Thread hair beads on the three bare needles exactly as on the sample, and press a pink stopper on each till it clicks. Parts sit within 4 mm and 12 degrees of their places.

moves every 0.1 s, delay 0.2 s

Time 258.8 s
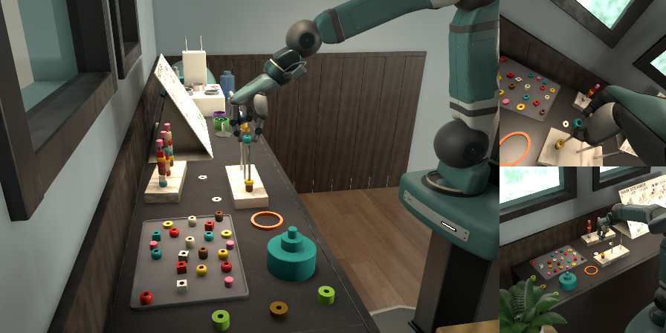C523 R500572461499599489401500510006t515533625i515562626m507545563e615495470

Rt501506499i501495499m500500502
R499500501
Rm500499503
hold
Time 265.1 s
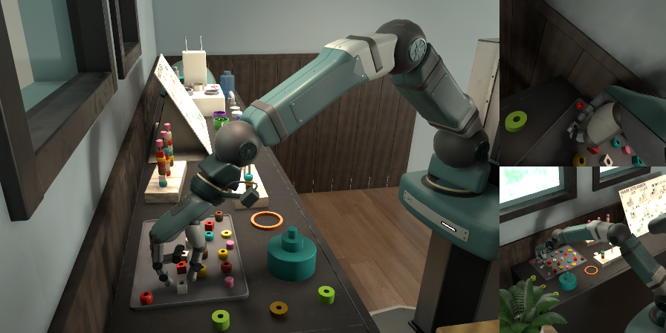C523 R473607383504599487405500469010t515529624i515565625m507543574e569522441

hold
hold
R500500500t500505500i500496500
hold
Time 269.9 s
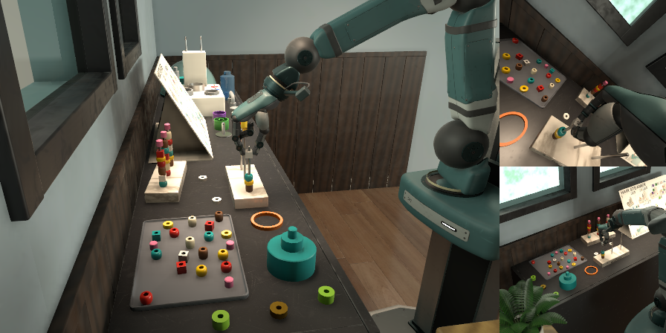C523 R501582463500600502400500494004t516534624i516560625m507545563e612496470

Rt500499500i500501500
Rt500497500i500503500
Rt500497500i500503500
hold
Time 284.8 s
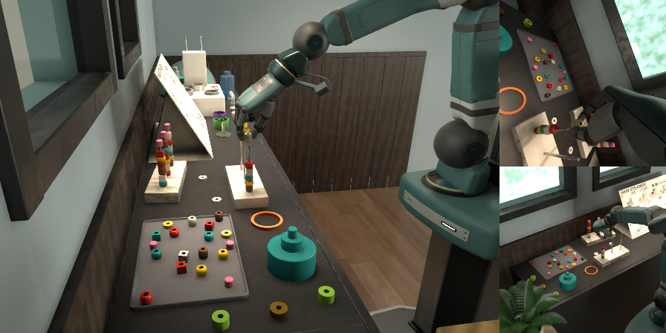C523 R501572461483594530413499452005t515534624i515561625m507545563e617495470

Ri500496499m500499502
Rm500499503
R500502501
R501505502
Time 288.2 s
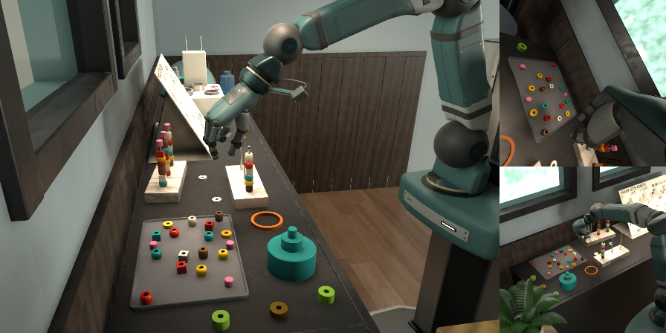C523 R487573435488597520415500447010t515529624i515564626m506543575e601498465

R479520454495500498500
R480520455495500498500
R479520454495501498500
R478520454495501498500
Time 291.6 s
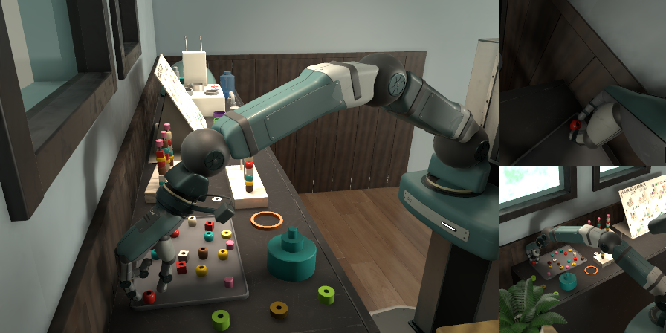C523 R461609377500600500412500452013t515527625i516566625m506543575e560537435

Rt500501500
R500500500t500504499i500495499m500500499
Rt501508497i501492497m500500497
R500498500t501511496i501490496
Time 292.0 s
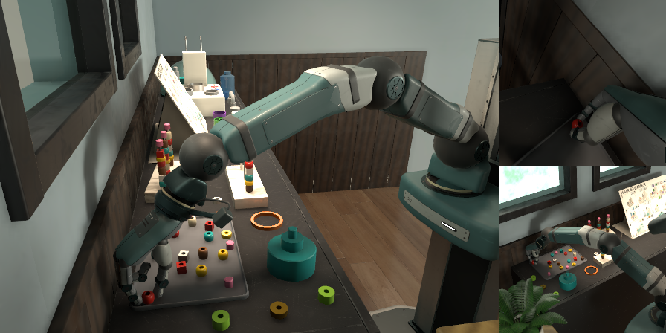C523 R461610376500600500412500452007t515531625i516562626m506543575e560538435

R500490501m500500497
R501480504t501511497i502490497m500500497
R505475515500501501500m500500497
R510476528500503500500m500500497
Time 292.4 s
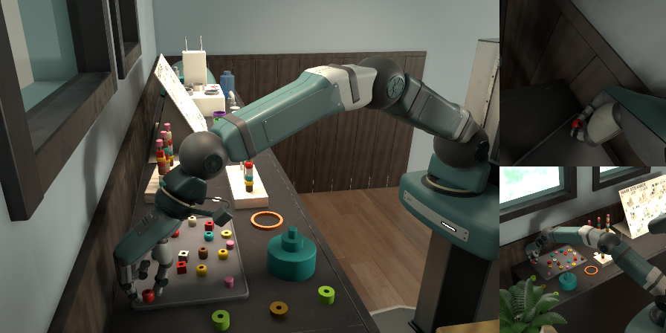C523 R461608376500600500412500452005t515532624i516561625m506544572e560537435

R514477538500504500500
R516479543500505500500m500500497
R517479545500506499500
R516479547500506499500m500500497
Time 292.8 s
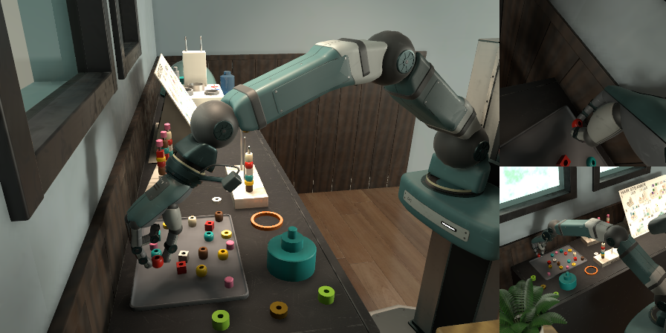C523 R465598387499600500410499456005t515533624i516561625m506544568e566525442

R515480547501506500500
R516480546501506499500m500501497
R516480546501506499500
R516480547500507499500
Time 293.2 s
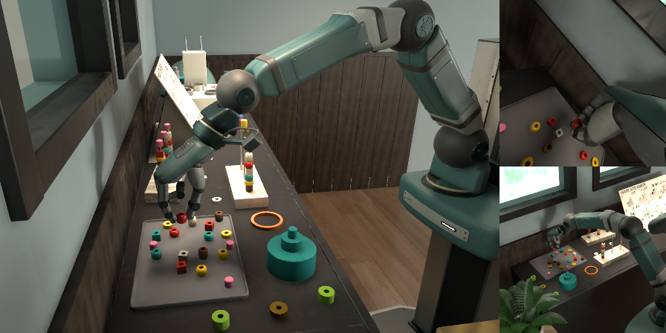C523 R472589407499600500407499464005t515533624i516561625m506544565e577512452

R516480547500508499500
R516480547500507500500
R516481548501507500500
R516483549501508499500
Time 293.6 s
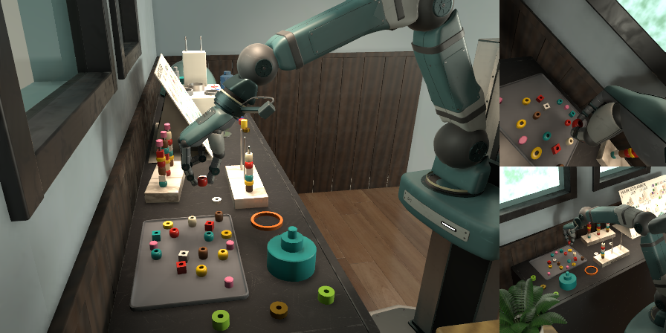C523 R479580427500600499403499474006t515533624i516561625m506545563e588504461

R516486549500509499500
R516489549500509499500
R517492551500510500500
R517495551500510500500
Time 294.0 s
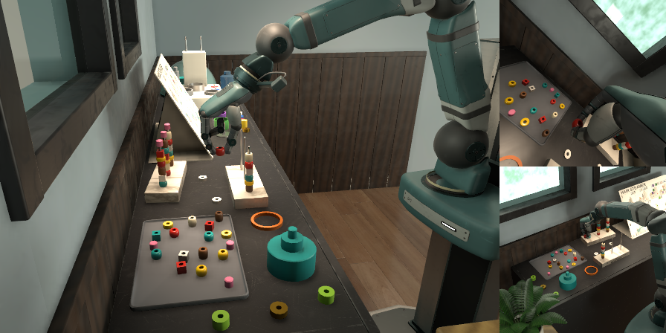C523 R487573447499600500401499486006t515533624i516561625m506545563e600499467

R517498549501510499500
R515500545501509499500
R511505535501507500500
R507508523500505500500
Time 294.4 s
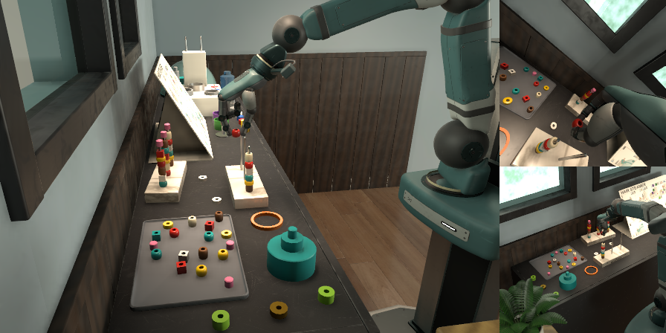C523 R494570468499600500400499501006t515533624i516561625m506545563e609496471

R503507512
hold
R500500503
hold
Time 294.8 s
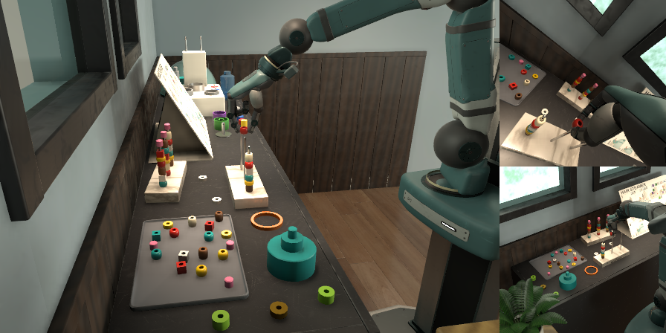C523 R498573478499600500400500509006t515533624i516561625m506545563e612496472

hold
R500500500
R500502500
R501505501500500500500
R501507502
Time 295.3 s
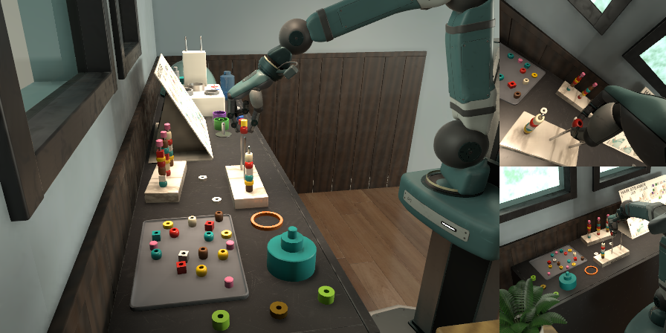C523 R498573478500600500400500509006t515533624i516561625m506545563e612496472

R500508501
R500511501499502500500
R500514501496506500500
R500517501494509501500
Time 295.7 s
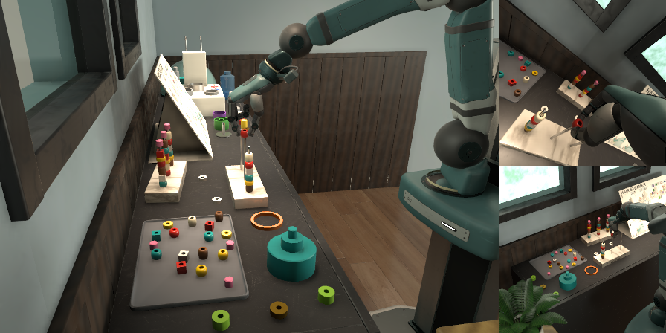C523 R498576479500600500400500509006t515533624i516561625m506545563e611496472

R501519501493510502500
R501522501495508501500
R500526501
R500528500499501500500
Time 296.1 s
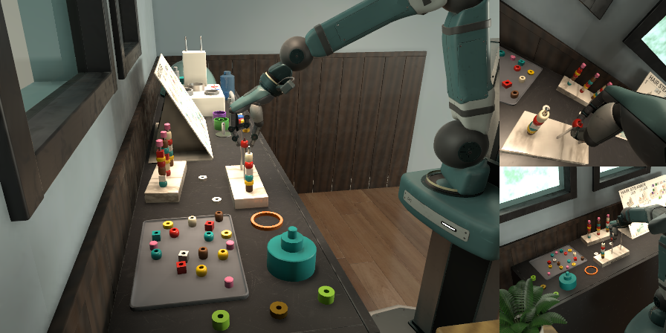C523 R498583479498600492402500521006t515532624i516561625m506545563e609496472

R500527500
R500519500t501505499i501495499
R500509500t501500500i500499500
Rt500498500i500502500
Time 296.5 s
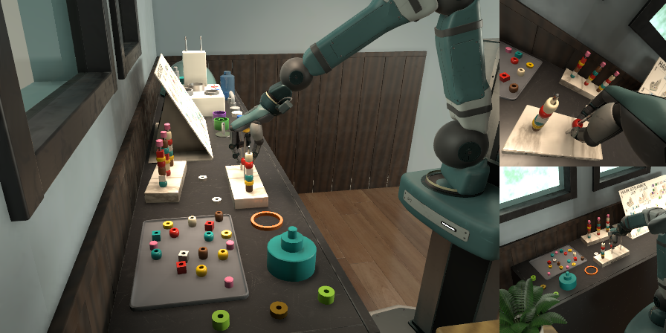C523 R498594479498599490403500524006t515532624i516561625m506545563e604497473

Rt500496500i500504500
Rt500496500i500504500
Rm500500501
Ri499502500m500499505
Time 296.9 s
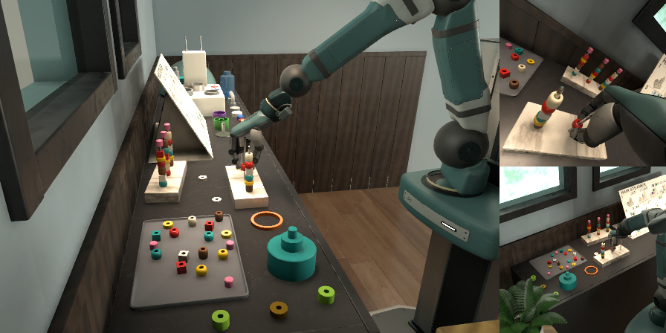C523 R498597479498599490403500524010t515530624i516563625m506545563e603498473

Rt500499500m500498507
Rm500498505
Rm500498504
Rm500500502
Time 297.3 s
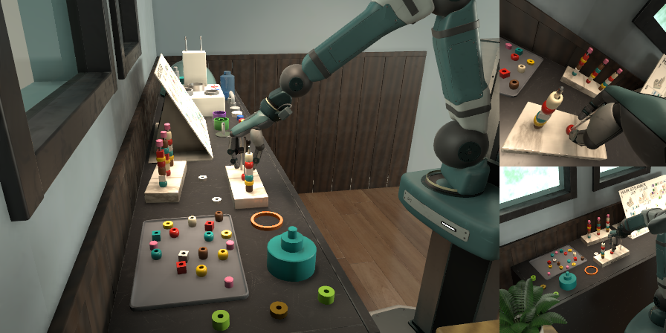C523 R498597479498599490403500524013t515527624i516567626m506543567e603498473

Rm500500502
Rm500501502
R500493501
R500481501m500501502
R500469500
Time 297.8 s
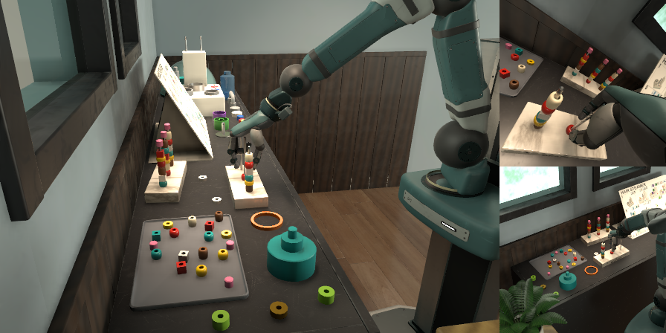C523 R498597479498599490403500524013t515527624i515567626m506542572e603498473

R500461500m500501502
R498458497500499500500t500503499i500496499m500501501
R495459492500498500500t501507498i501492498m500501498
R488470481500496500500t500502500i500497500m499500500
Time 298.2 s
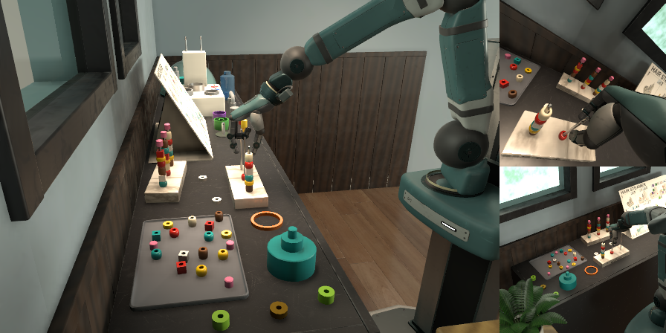C523 R498584479497599490403500524014t515527624i515567626m506543573e609496472

R480488467500492500500t500504499i500497499m500500499
R474506459500491500500t499497501i499504501m500500502
R474518457500491500500
R475525458500492500500
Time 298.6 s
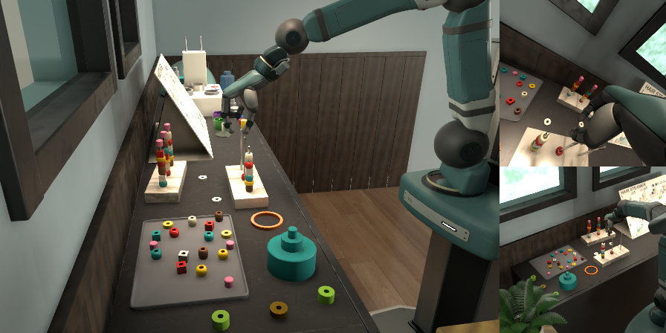C523 R493572471498599490402500517007t516531623i516562625m506543573e608496471

R476530459500493500500
R477533460500493501500
R478533461500493501500
R479532463499494501500
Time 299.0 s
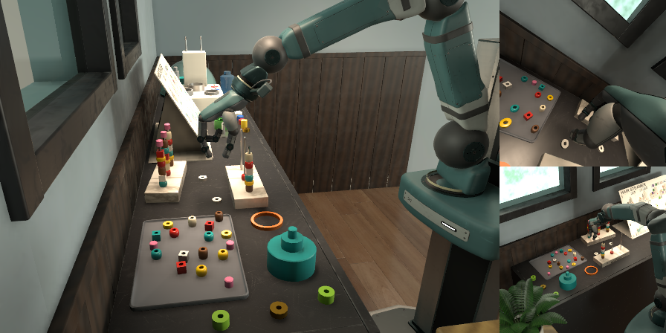C523 R482582453500599490400501505011t515529624i515566625m506544574e594501468

R480532467499495501500
R485529475500496501500
R492526485
R497518493
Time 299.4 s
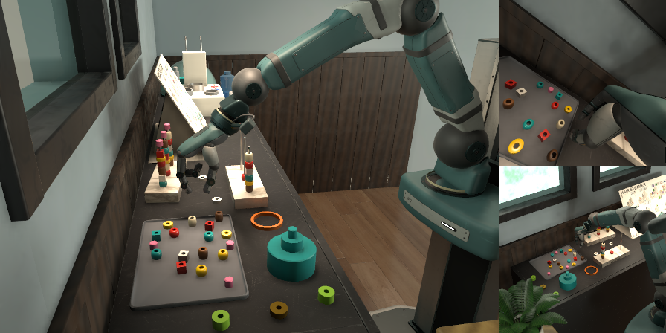C523 R473596438501599490400500496012t515528624i515566625m506544574e581508463

R499508497500500500500
R501502499500500500500
R501500500
hold
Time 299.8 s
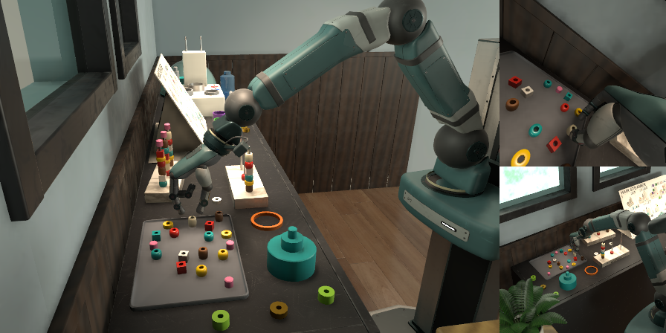C523 R470603434501599490400500493012t515528624i515566625m506544574e576511461

R499502501
R499507502
R499510502
R500509501
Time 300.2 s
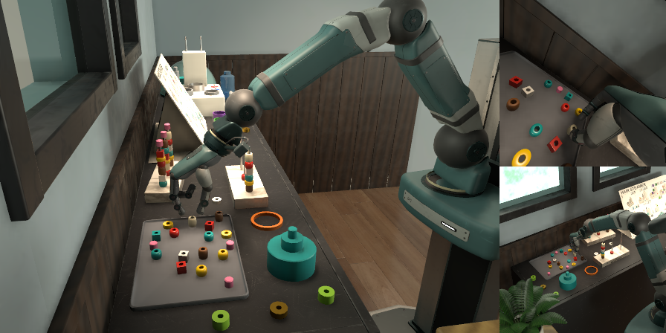C523 R471604434501599490400500494012t515528624i515566625m506544574e576511461

R500508500
R500507500
R500505500
hold
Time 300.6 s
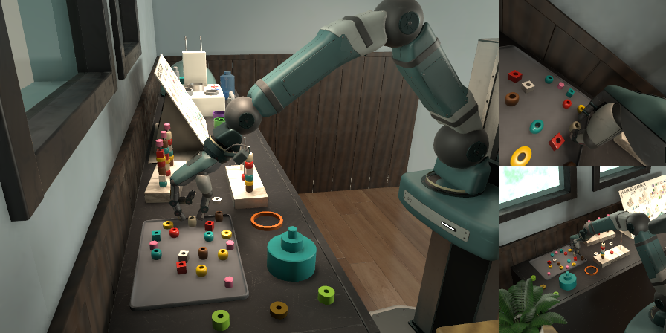C523 R470608434501599490400500494012t515528624i515566625m506544574e574512460

R500501500
Rt500505500i500495500
hold
Ri500494500
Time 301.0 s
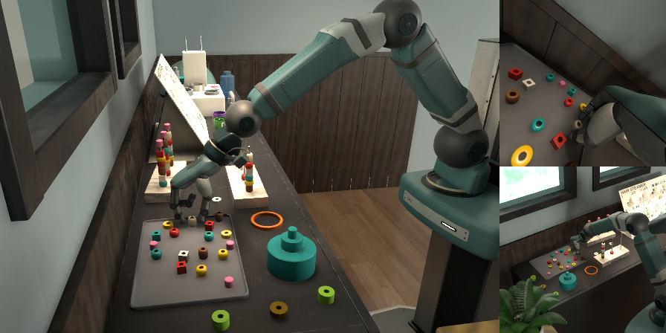C523 R470609434501599490400500494012t515528624i515566625m506544574e573513460

Rt500504500i501494500
Rt501502499i501496499m500500499
Rt501506498i501493497m500500497
Rt501510497i501490496
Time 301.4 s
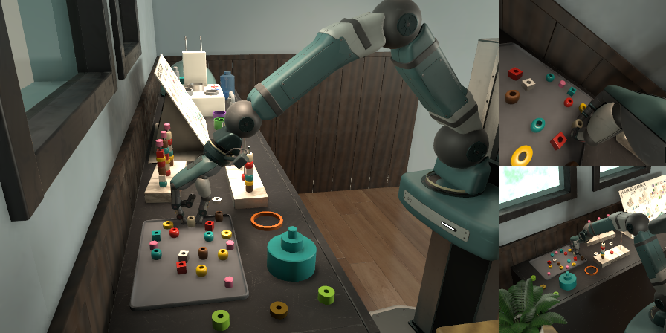C523 R470609434501599490400500494006t515532624i515561626m506544574e573513460

Ri501491497m500500497
R500498500t501511497m500500497
R500491500m500500497
R501482502500501500500m500500497
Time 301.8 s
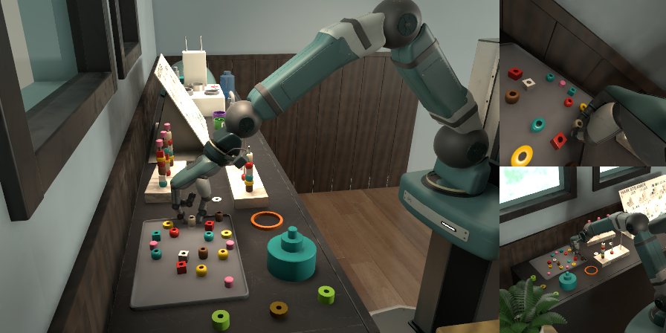C523 R470609434501599490400500494005t515532624i516559625m506544572e573513460

R506474509500502500500
R511469517500503500500t500510497m500500497
R515468524500504500500
R518469529500505500500m500500497
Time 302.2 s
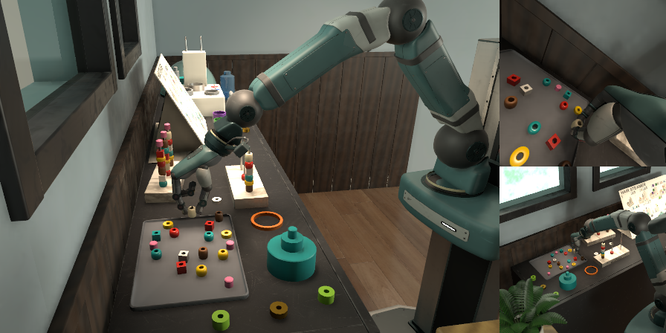C523 R471602436501599490400500495004t516533624i516560625m506544568e577510461

R519469532500505500500
R519469533500506499500m500500497
R520469533500506499500
R520470533500506500500
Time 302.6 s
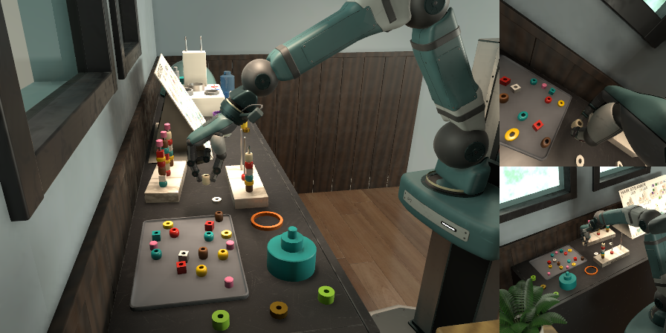C523 R479588448499599489400499502004t515533624i516560625m507544565e589503466

R521471535500507500500
R522476537500507499500
R523482539501507499500
R522490538501508499500
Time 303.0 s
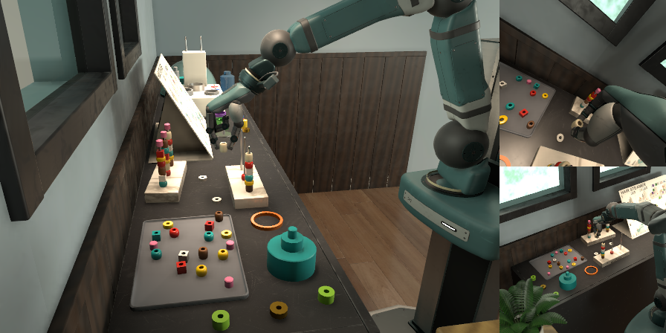C523 R488575462498599489401499512004t515533624i516560625m507544563e602498470

R516500529500506499500
R510506518500504500500
R504506510
hold
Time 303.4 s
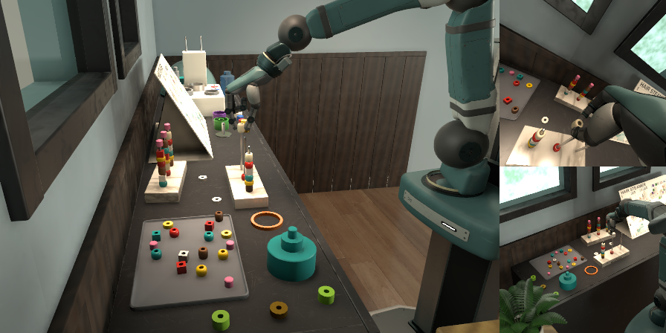C523 R497570476498599490403500522004t515533624i516560625m507544563e612496472

hold
hold
R501503501
R501506501500500500500
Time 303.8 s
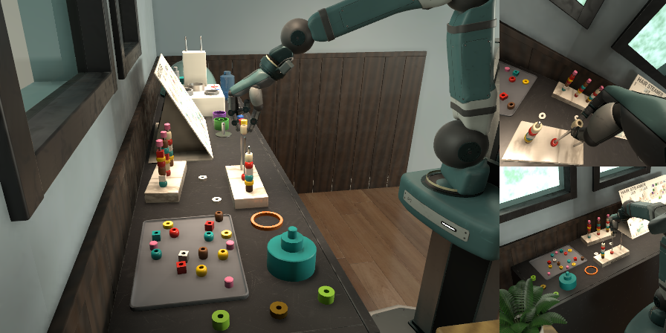C523 R498572479497599490403500524004t515533624i516560625m507544563e613496472

R501508501
R500509500
R500513500
R500517500
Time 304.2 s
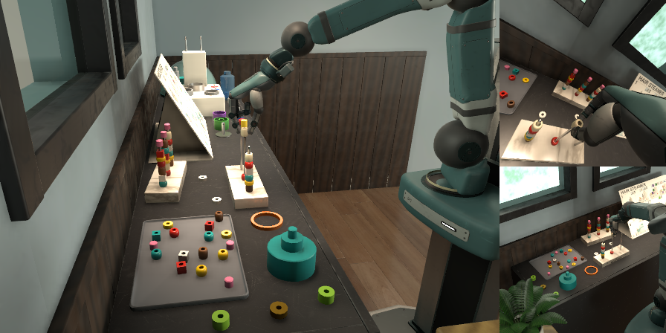C523 R498574479497599490403500524004t515533624i516560625m507544563e612496472

R500522500
R500526500
R500528500
R500528500
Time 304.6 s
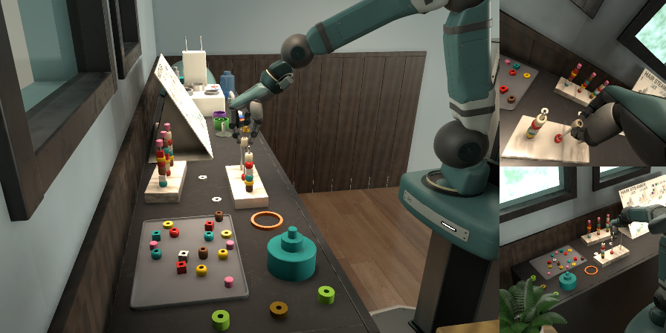C523 R498582479497599490403500524004t515533624i516560625m507544563e610496472

R500525500
R500521500t501507498i501493498m500501500
R500512501t500502499i500498499m500501500
Rt500499500i500501500m500499500
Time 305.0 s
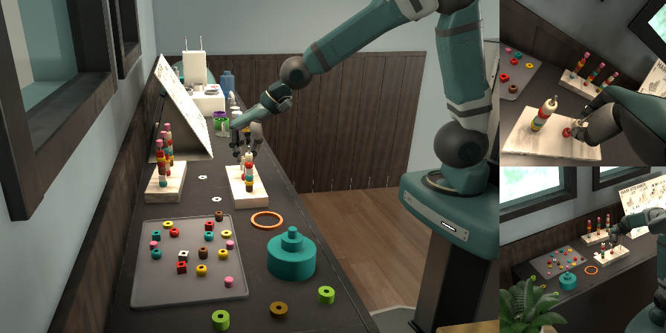C523 R498594479497599490403500524004t515533624i516560625m507544563e604497473

Rt500497500i500503500m500499500
Rt500495500i500505500
Rt500494500i500506500m500501504
Rt500496500m500499504
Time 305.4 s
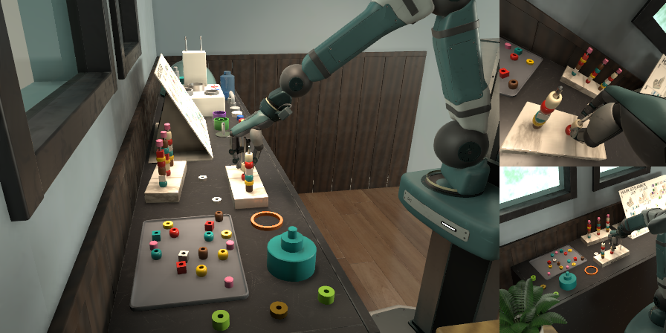C523 R498597479497599490403500524007t515531624i515562625m507544563e603498473

Rm500498507
Rm500499507
Rm500500503
Rm500500502
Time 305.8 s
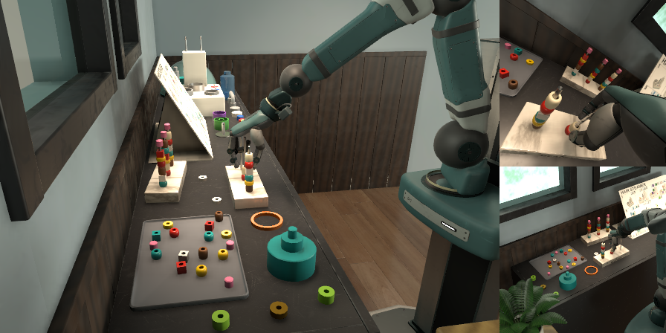C523 R498597479497599490403500524015t515526624i515568625m507543568e603498473

Rm500500502
hold
R500498500
R500489500m499501501
R500477500
R501467500
